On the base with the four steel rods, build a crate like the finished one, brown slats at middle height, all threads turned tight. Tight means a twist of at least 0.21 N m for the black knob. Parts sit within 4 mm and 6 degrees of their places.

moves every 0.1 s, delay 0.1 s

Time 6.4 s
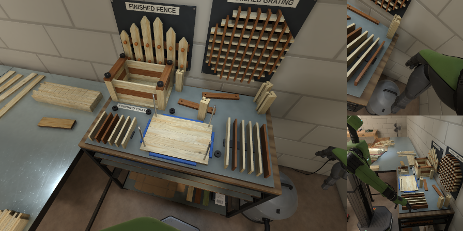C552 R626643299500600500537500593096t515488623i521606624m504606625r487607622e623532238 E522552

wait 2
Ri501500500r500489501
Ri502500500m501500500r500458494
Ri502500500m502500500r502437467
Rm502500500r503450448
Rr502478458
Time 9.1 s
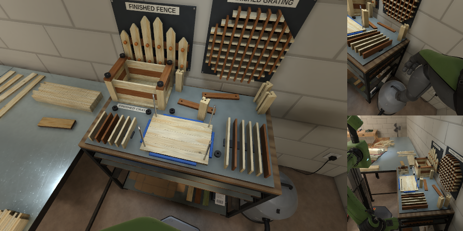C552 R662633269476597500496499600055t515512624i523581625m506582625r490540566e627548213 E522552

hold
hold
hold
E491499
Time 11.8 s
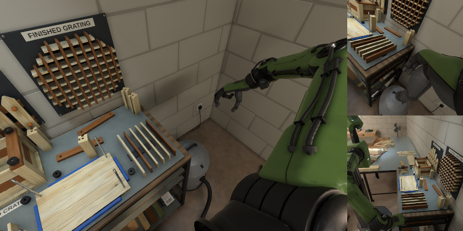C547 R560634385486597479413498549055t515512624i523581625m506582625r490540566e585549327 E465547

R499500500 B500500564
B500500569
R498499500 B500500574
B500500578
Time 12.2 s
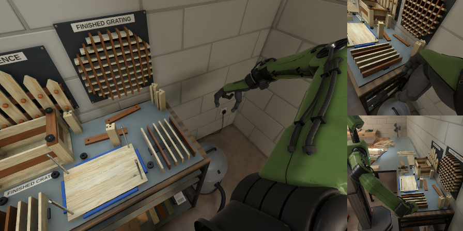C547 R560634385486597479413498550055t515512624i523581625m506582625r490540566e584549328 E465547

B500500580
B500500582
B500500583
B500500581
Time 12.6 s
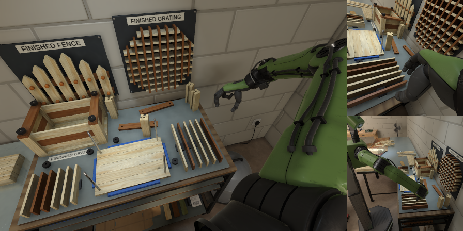C547 R559634385486597479413499549055t515512624i523581625m506582625r490540566e584549328 E465547

B500500579
B500500576
B500500572
B500500566
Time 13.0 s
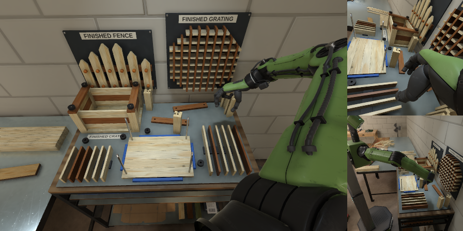C547 R559634385486597479413499549055t515512624i523581625m506582625r490540566e584549328 E465547

B500500560
B500500553
R501500499 B500500545
B500500537
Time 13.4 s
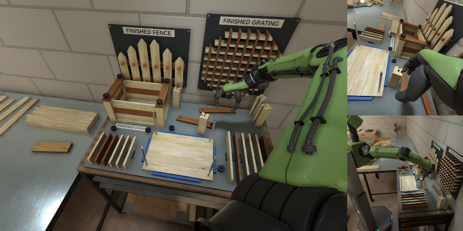C547 R560634385487597479413499549055t515512624i523581625m506582625r490540566e585549327 E465547

B500500527
R501500500 B500500518
R502500500
hold
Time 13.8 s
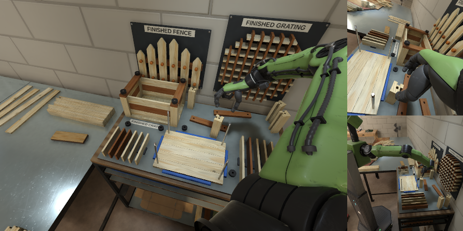C547 R560634385487597479413499550055t515512624i523581625m506582625r490540566e587549326 E465547

hold
hold
hold
hold
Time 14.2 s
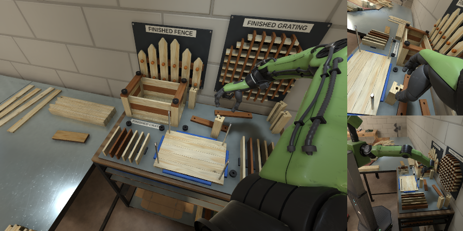C547 R560634385487597479413499550055t515512624i523581625m506582625r490540566e587549326 E465547

R500501500
R500507500e500507500
R500516500e500516500
R500523500e500522500
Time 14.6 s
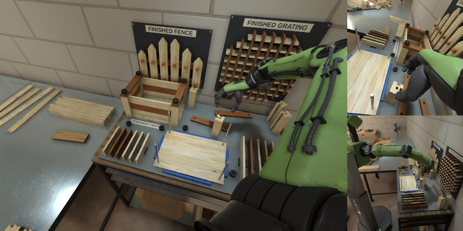C547 R560634385487597479413499550055t515512624i523581625m506582625r490540566e587551326 E465547

R500524501e500523500
R500522501e500522500
R499516500e500517500
hold
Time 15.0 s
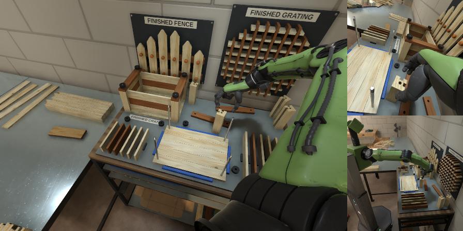C547 R560634385486597479413499550055t515512624i523581625m506582625r490540566e587550325 E465547

hold
hold
hold
hold
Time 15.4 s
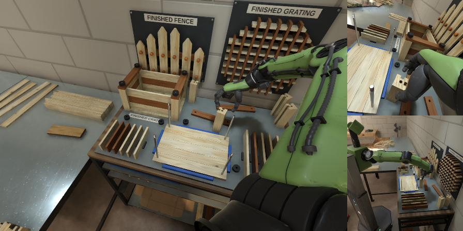C547 R560634385486597479413498550055t515512624i523581625m506582625r490540566e587549326 E465547

R499495501499500501500
R498488501498499502500
R496483502497499502500
R495484501497499502500
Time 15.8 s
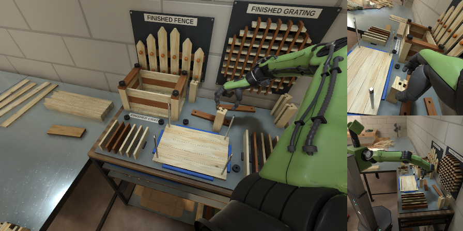C547 R559630385485596477413498549055t515512624i523581625m506582625r490540566e586548326 E465547

R495498501500500500500
R498513500502502498500
R500517499503502498500
R500512499502501498500
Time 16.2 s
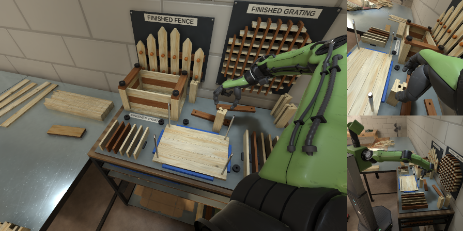C547 R558632385486597478414498550055t515512624i523581625m506582625r490540566e587549326 E465547

R499508499501501499500
R499506499501501499500
hold
R500501500
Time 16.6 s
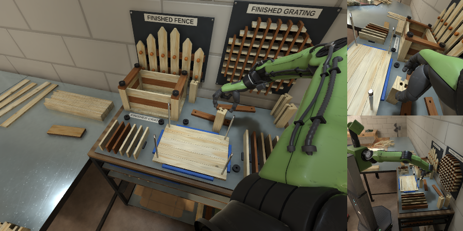C547 R558635385487597480414499551055t515512624i523581625m506582625r490540566e587549326 E465547

hold
hold
R499504500501500499500
R499508499502500499500
R499510499503500498500
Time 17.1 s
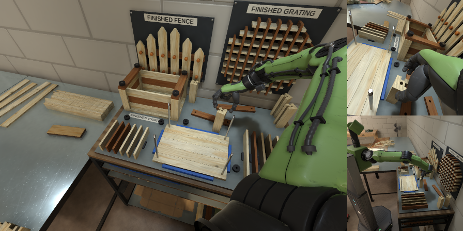C547 R558637385488598481414499551055t515512624i523581625m506582625r490540566e587549326 E465547

R499510499503500498500
R499509499503500498500
R500509499503500498500
R500508500503500498500
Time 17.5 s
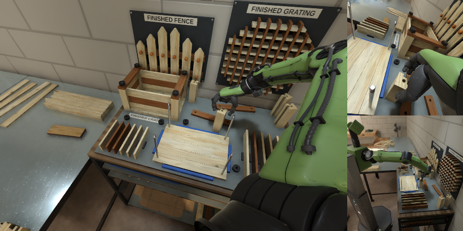C547 R558641385491599486414500551055t515512624i523581625m506582625r490540566e587550325 E465547

R499507500502500498500
R499504500
R500501500501500499500
R500500500
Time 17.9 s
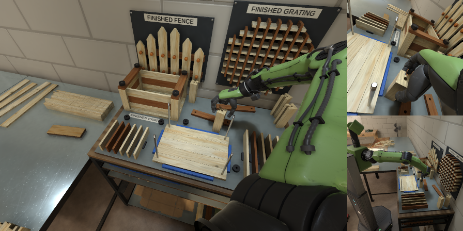C547 R558643385493599488414500551055t515512624i523581625m506582625r490540566e587550325 E465547

R500500500500500500500t500506500i500495500m500495500
hold
Ri500495500
Rt500504500i500495500m500496500
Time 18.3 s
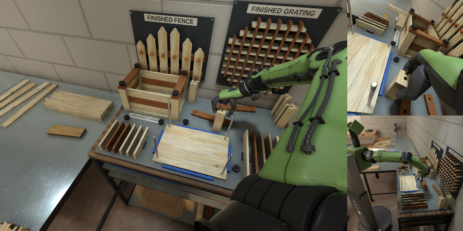C547 R558643385493599488414500551045t515517624i523577625m506577625r490540566e587550325 E465547

Rt500504500i500495500m500496500
Ri500495500m500496500
Rt500504500i500495500m500496500
Rt500504500i500495500m500496500
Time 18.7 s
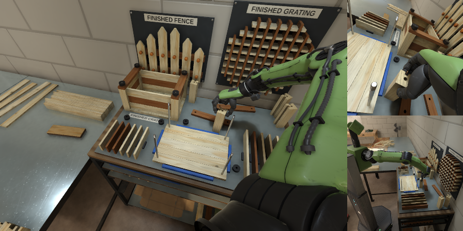C547 R558643385493599488414500551037t515520624i523571626m506573625r490540566e587550325 E465547

Rt500499500i501500500m500496500
Rt500501500i500498500m501500500
Rt500507499i500496499m500499500r500500499
Rt501513498i499494499m500497499r500500497
Rt501515497i499493498m500495498
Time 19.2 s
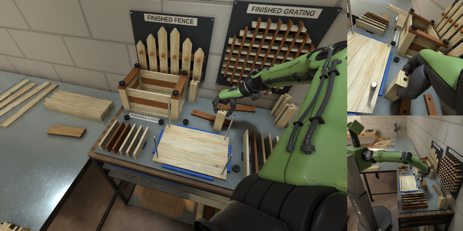C547 R558643385493599488414500551035t515521625i524570626m506571625r490540566e587550325 E465547

Rt501513497r500500497
Rt501514497i499492498m500494498r500500497
hold
Rr500500497
